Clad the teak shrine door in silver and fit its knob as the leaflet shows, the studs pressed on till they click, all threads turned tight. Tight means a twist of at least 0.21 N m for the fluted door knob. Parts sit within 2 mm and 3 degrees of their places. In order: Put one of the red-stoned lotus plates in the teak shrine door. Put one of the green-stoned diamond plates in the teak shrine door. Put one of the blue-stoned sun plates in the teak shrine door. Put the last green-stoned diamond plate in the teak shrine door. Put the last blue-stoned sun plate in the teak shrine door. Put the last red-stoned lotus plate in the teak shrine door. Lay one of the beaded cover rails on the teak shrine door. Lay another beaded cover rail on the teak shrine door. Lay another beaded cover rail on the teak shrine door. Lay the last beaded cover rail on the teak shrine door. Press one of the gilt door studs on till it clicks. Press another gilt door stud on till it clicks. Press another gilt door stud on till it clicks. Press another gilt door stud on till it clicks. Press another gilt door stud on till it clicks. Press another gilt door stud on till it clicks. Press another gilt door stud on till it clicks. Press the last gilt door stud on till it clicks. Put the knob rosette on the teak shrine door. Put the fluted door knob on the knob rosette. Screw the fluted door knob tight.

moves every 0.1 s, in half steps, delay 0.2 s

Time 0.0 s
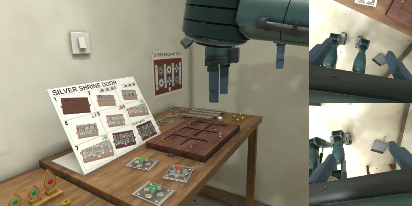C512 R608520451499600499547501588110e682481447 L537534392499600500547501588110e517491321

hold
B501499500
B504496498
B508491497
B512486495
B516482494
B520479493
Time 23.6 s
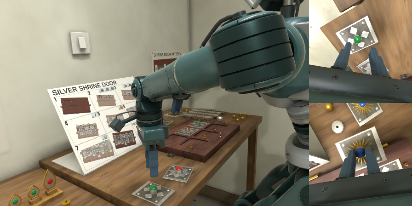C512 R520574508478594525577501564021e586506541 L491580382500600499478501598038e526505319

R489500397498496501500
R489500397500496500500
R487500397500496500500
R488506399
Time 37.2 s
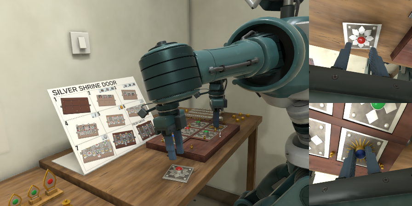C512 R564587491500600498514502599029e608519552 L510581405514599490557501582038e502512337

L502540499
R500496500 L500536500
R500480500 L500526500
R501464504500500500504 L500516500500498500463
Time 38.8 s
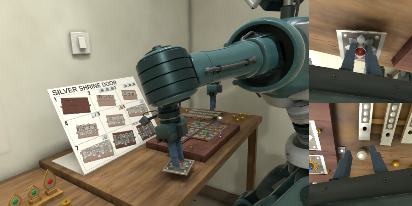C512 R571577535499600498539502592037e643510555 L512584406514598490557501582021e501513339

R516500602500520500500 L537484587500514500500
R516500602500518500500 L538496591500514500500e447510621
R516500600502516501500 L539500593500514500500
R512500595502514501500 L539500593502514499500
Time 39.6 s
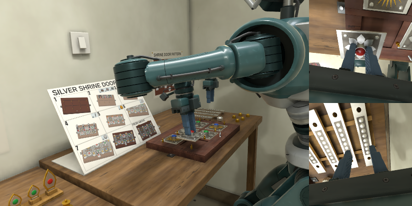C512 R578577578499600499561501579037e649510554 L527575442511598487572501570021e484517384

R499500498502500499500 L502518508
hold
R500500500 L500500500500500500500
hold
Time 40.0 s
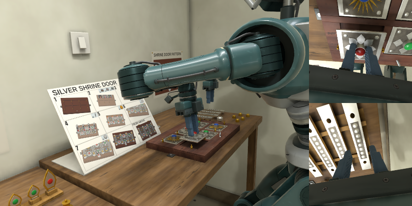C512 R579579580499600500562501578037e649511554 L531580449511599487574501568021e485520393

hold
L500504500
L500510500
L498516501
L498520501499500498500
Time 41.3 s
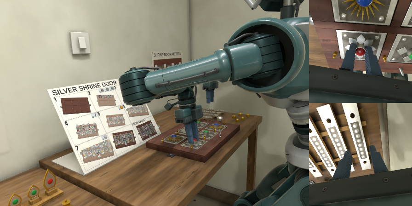C512 R579578580499600500562501578037e649511554 L531587449512598487573500568021e485524393

R496526501500498500500
R494536502
R496542501
R499536502 L500496500
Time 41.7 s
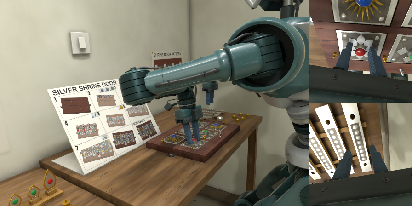C512 R578582580499600500562501579037e647511554 L531587449512598487573500568034e485524393

R500526500 L500482500
R500516500500500500463 L497466497500500500507
R500508500 L485456484500498500500
L469454466501494502500
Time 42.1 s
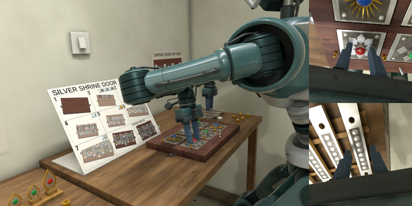C512 R578590581499600500561501579036e645513554 L531584449512598487573500568034e485522392

L453466448501490504500
L440480433502484506500
L432488429504482505500
R500498500 L432490429504480505500
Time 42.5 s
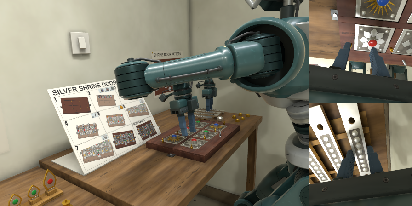C512 R578590581499600500561501579027e645513555 L524576442511599488570501571041e484518382

R500482500 L435490430502478508500e534474400
R499462496 L433490431502476508500
R495444478 L432490429504476507500
R492434459 L432490427504476507500
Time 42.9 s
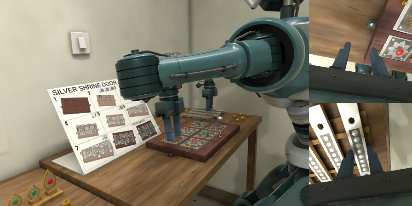C512 R578588581499600500561501579027e646512554 L507573425507599493556502583041e492512352

R488452435 L432490429502478508500
R484478413 L430490429502480508500
R482492405 L431490431502482508500
R481498403 L435490432502484506500
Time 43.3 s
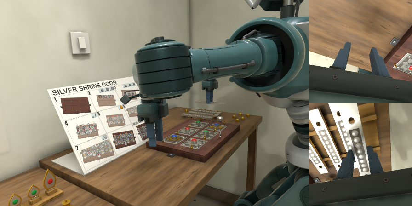C512 R576577572499600500561501579027e649510554 L493571410504600496542502591041e501510338

R480500401e478496505 L450492446501490504500
R480500401e470496505 L468496464501496502500
R480500401e464502505 L484498482501498502500
R480502401e456504505
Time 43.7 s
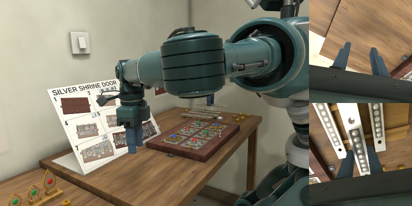C512 R572576550499600499561501579027e646510554 L480569396500600498532502595041e510508329

R481500403e447502504
R481500403e442504503
R482504405e433504500
R484510413e432508496
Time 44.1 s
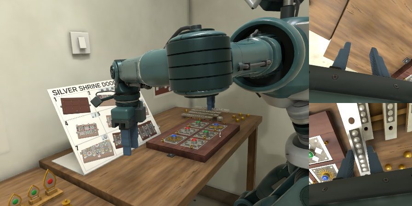C512 R567576528500600499561501579027e637510556 L478569394500600499531501595041e512508328

R488518441
R493524471
R497518490
hold
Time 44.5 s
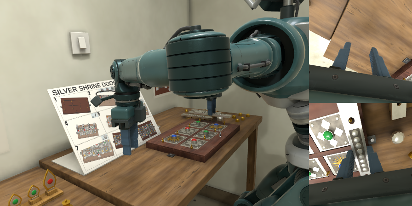C512 R564578510500600499561501579027e623512555 L478569394500600499531502595041e512508328

hold
hold
R500506500
R499512502
R499520502502498499500
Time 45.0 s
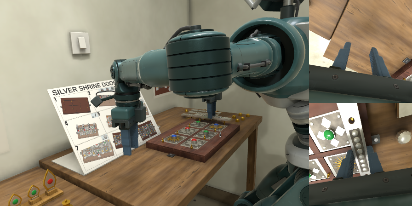C512 R563581509500600498561502579027e622513555 L478569394500600498531502595041e512508328

R500524500
R499520498
R500514500
hold
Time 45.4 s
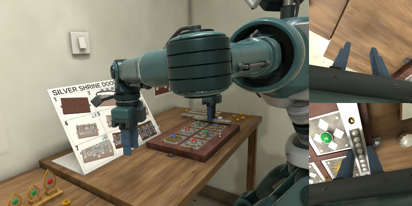C512 R563586509500600499561501579027e621515555 L478569394500600498531502595041e512508328

hold
R500502500500500500512
hold
hold
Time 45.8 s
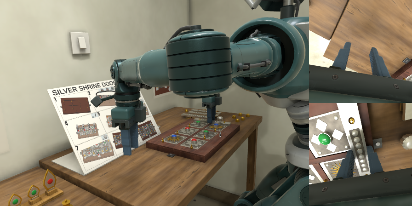C512 R563587509500600499561501579027e621516555 L478569394500600498531502595041e512508328

hold
R500496500
R500482500
R501468504
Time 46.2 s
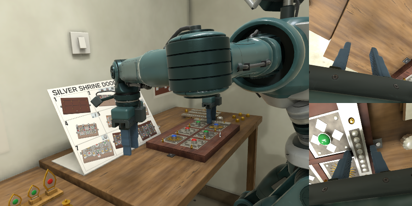C512 R563587509500600499561501579039e621516555 L478569394500600498531502595041e512508328

R502460520
R504458541500500500497
R506472567
R510488587
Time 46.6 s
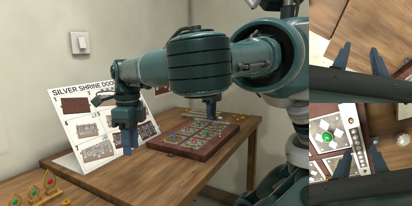C512 R563581511500600499561501579039e623513555 L478569394500600499531502595041e512508328

R510496595
R509498598
R509500598
R510500595
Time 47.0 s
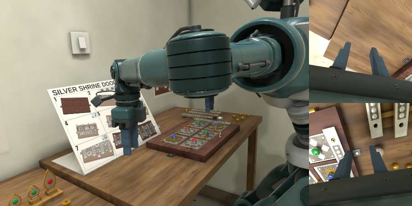C512 R565577528499600499561501579036e635511556 L478569394500600499531502595041e512508328

R510500595
R508500596e516490499
R508502594
R508504588
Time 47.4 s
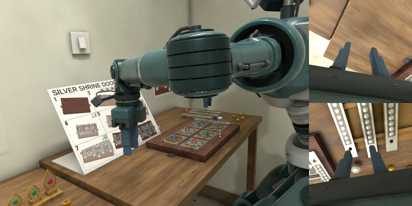C512 R567577550499600499561501580036e642510555 L478569394500600499531502595041e512508328

R507510563
R504514534
R502512514
hold
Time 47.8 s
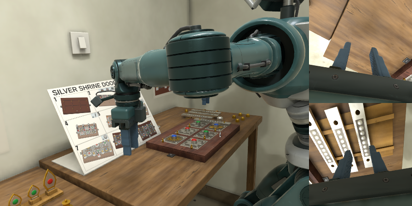C512 R570578569499600499561501580036e642510555 L478569394500600498531502595041e512508328

hold
hold
hold
R498510501
R498522501
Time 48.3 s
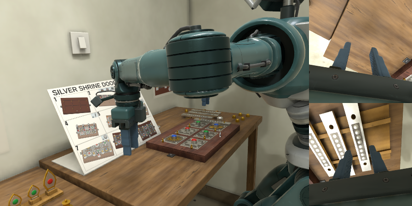C512 R570580570499600500561500579036e642510555 L478569394500600498531502595041e512508328

R500538500
R501546502
R499538502
R498524501
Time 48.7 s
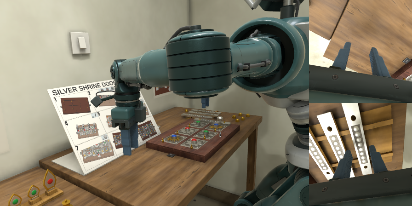C512 R570584570499600500561500579036e641512555 L478569394500600498531502595041e512508328

R500512500
hold
hold
R500500500498502501464
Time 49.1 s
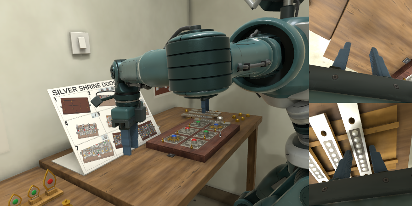C512 R569590571499600500561500579036e640514555 L478569394500600498531502595041e512508328

hold
R500500500500500500500
hold
hold
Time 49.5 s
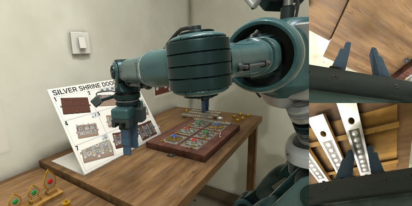C512 R569590571499600499561501579028e640514555 L478569394500600498531502595041e512508328

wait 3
R499496498
R499482498
R499462496
R496444480
R489434457
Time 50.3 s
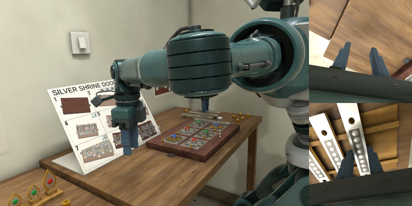C512 R569589571499600500561501579027e641513555 L478569394500600498531502595041e512508328

R483452432
R478478413
R473494404e474490504
R474498401e465496502
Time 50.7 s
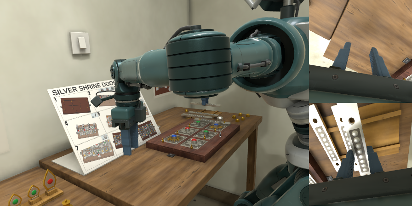C512 R567577561499600500561501579027e642510555 L478569394500600498531502595041e512508328

R474500401e459502502
R475500403e454502501
R475500403e448502499
R475500403e438504496
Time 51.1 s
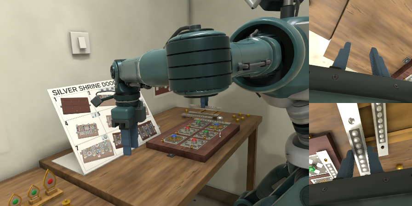C512 R560576537499600499561501579027e631510556 L478569394500600498531502595041e512508328

R474500401e431506492
R475502403e425502487
R475500403e424504484
R475500403
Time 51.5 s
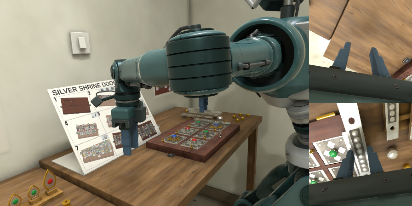C512 R555576518500600499561501579027e620510555 L478569394500600498531502595041e512508328

R475504405
R477510411
R483518438
R491524469
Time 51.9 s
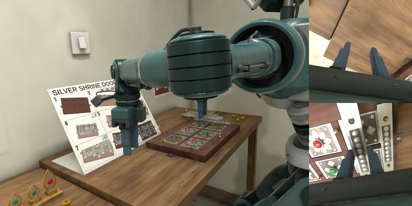C512 R550577496500600499561501579027e602512550 L478569394500600498531502595041e512508328

R497516490
hold
hold
R500506500
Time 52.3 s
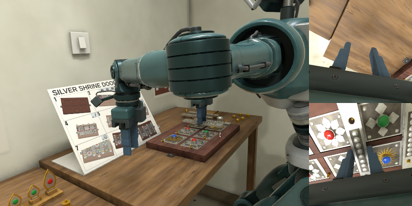C512 R547581487500600498561501579027e594515546 L478569394500600498531502595041e512508328

R499514502
R499522502
R500524500
R500520500
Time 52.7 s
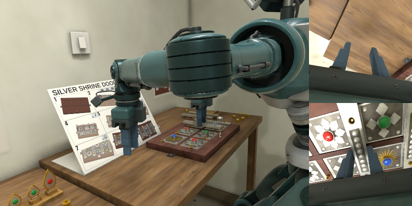C512 R547583487500600498561501579027e594516546 L478569394500600498531502595041e512508328

R500512500501500502500
R500506500
hold
hold
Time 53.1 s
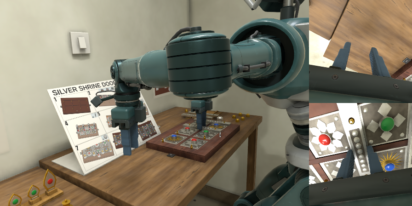C512 R547587487500600498561502579027e594518546 L478569394500600498531502595041e512508328

R500502500500500500512
hold
hold
hold
R500496500
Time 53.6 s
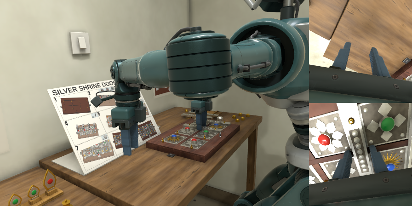C512 R547587487500600498561502579039e594518546 L478569394500600498531502595041e512508328

R500482500
R501468504
R504460520
R508458541500500500497
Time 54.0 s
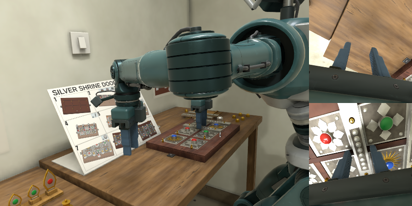C512 R547583488500600498561502579039e594517546 L478569394500600498531502595041e512508328

R517470568
R520488586
R522498594
R521498596e573484521
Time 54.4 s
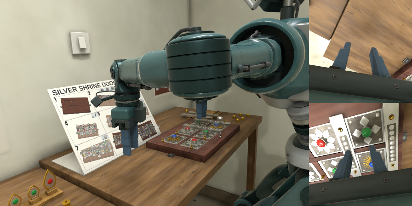C512 R550577502499600498561502579036e607512552 L478569394500600499531502595041e512508328

R521498596
R520500594
R520500594
R520500594
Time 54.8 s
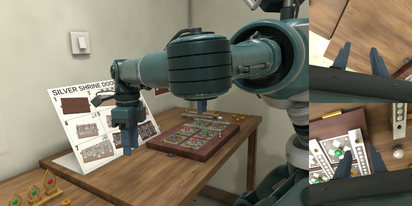C512 R554577520499600498561502579036e619510555 L478569394500600499531502595041e512509328

R520500594502500499500
R522500594
R522502592
R520504586
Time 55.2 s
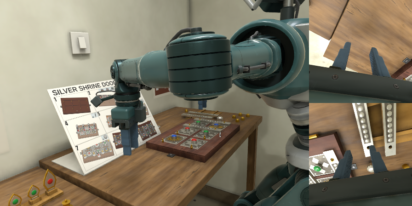C512 R560577544499600499561501579036e634510556 L478569394500600499531502595041e512509328

R513510563e516496499
R507516538
R505512515
R501504504
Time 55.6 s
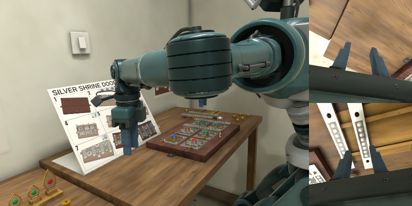C512 R563579558499600499561501579036e638510556 L478569394500600499531502595041e512508328

hold
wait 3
R499500498
hold
hold
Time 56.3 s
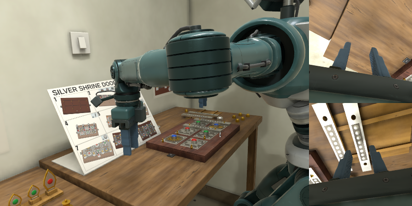C512 R563579559499600500561501579036e638510556 L478569394500600498531502595041e512508328

hold
R500510500
R500524500
R501538502
R501546502
